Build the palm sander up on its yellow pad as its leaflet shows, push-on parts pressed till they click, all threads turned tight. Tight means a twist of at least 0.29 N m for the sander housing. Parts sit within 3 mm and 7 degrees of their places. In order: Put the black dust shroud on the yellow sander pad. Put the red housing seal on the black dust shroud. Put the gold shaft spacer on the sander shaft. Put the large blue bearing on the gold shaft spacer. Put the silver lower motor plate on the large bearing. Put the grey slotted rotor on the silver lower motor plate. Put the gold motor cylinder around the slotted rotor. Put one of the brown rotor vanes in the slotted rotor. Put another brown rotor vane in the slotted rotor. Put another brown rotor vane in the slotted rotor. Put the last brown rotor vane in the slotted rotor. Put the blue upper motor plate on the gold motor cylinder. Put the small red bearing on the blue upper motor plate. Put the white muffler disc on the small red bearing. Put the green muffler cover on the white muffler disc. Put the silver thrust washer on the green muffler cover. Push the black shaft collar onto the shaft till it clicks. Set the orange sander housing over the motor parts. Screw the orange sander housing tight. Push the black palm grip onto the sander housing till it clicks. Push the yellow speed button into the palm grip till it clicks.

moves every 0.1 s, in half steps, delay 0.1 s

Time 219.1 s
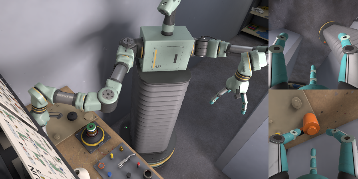C545 R397709377476594476481471406079t500452647i541524646m459524646e481663396 L626673408500600500401500487142t500582647i571459647m429459647e682630447

R502506502
R502520502500498500500
R504540501500496500500
R502554502
R502556502
R501550504502498500500
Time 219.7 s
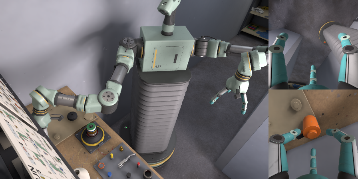C545 R398716376476594476482472406079t500452647i541524646m459524646e481669396 L626673408500600500401500487142t500582647i571459647m429459647e682630447

R500536502506500497500
R500524502509500492500
R500512502509500492500
hold
R500500502
